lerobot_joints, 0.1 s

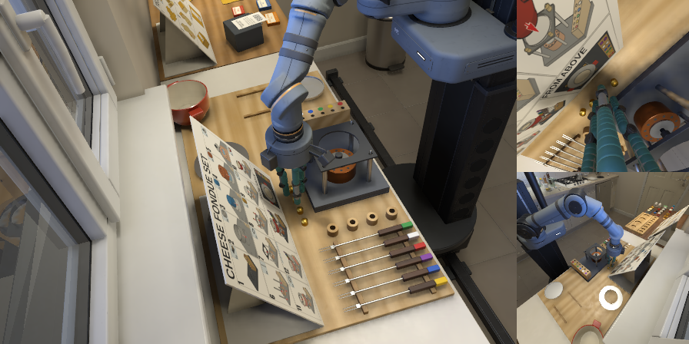R joints 12 -54 59 78 -13 50 33, 545 268 847, 0 0 -100, -6 -100 0, 28. Torso joints 794. Base. Camera 694 929 1662, -7 -68 -73, -96 24 -13
{"j1.pos": 11.8, "j2.pos": -54.0, "j3.pos": 58.9, "j4.pos": 78.3, "j5.pos": -13.3, "j6.pos": 50.1, "j7.pos": 32.7, "grip.pos": 22, "t1.pos": 793.7, "forward.pos": 0.0, "left.pos": 0.0, "turn_left.pos": 0.0}

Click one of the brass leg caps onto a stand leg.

{"j1.pos": 11.6, "j2.pos": -53.7, "j3.pos": 59.1, "j4.pos": 78.2, "j5.pos": -13.2, "j6.pos": 50.0, "j7.pos": 41.6, "grip.pos": 22, "t1.pos": 793.7, "forward.pos": 0.0, "left.pos": 0.0, "turn_left.pos": 0.0}
